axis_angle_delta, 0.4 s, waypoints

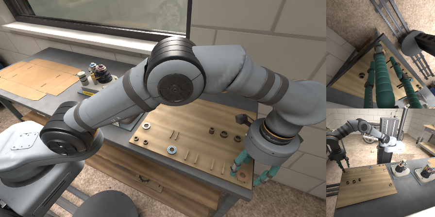R 323 -566 54, -1 1 -100, -100 -2 0, 64. Base. Camera 26 -444 557, 63 33 -70, 43 -90 -4

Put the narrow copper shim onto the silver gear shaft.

position: 0.0 0.0 -0.4; rotation: -0.61 -0.18 0.77 0.2
base: 0.0 0.0 0.0
